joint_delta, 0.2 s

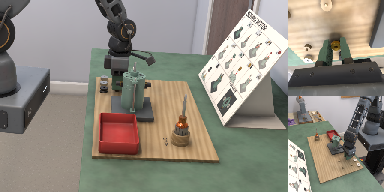R joints -36 33 115 0 32 29, 390 240 832, 0 0 -100, 13 -99 0, 21. Torso joints 482. Base. Camera 505 -1205 1409, -2 92 -39, 99 5 8

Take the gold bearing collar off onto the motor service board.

R500501501500497500513 B500500500
